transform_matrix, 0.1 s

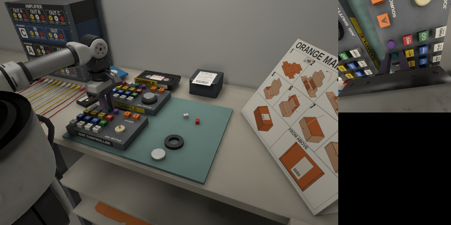R 668 328 37, 0 0 -100, -100 -10 0, 23. Base. Camera 227 -218 470, 69 45 -57, 52 -85 -4
matrix: 0.099 -0.995 0.000 0.668 -0.995 -0.099 0.000 0.328 0.000 0.000 -1.000 0.037; gripper: 0.023
base: 0.000 0.000 0.000

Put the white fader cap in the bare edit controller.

matrix: 0.100 -0.995 0.001 0.668 -0.995 -0.100 0.002 0.328 -0.002 -0.001 -1.000 0.044; gripper: 0.032
